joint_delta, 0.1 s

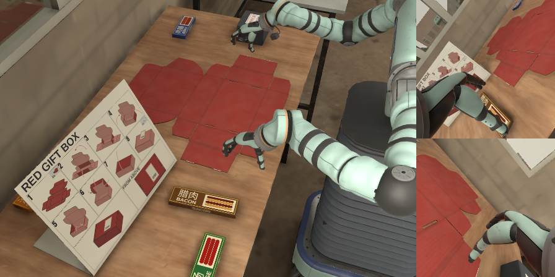R joints 35 31 -15 106 45 -91 57, 581 -214 90, 18 2 -98, 98 4 18, 39, tips 14 3 102, 13 74 99, 5 37 62. L joints -6 96 6 130 79 -55 54, 414 356 149, 2 2 -100, -98 20 -2, 81, tips 13 10 103, 18 -89 104, 3 -90 105. Torso joints 220. Base. Camera 248 1127 1033, 23 -66 -72, -94 -33 0

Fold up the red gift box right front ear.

R474523504534544525446496t499501494i500490492m500500500 L705442321492506471433500t500500500 T499 B500500500
